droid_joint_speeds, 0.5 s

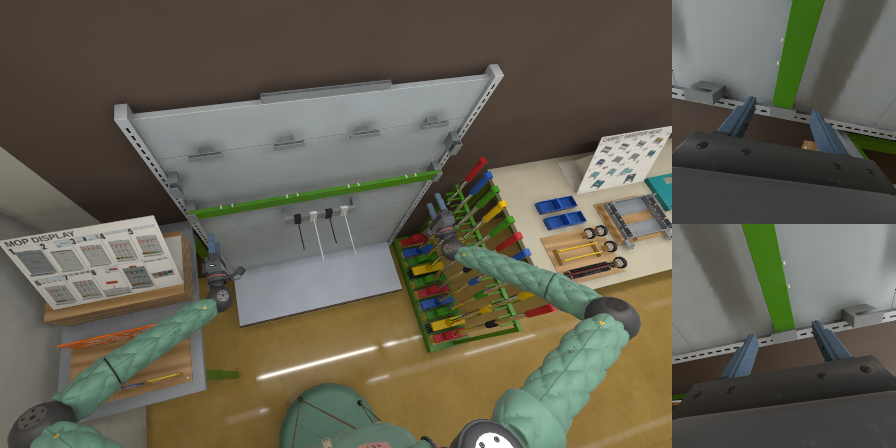R joints 68 75 -106 100 -56 -47 53, 809 -595 207, 100 -5 0, 0 0 100, 75. L joints 63 53 -99 107 -40 -61 27, 850 261 205, 100 -5 0, 0 0 -100, 75. Torso joints 860. Base. Camera 339 67 1355, 37 -20 -91, -28 -95 9

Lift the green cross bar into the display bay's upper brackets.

[0.04, -0.27, 0.06, -0.40, 0.02, 0.15, 0.09, 0.32, 0.07, -0.20, 0.03, -0.42, 0.04, 0.22, 0.12, 0.32, 0.000, 0.000, 0.000, 0.000]
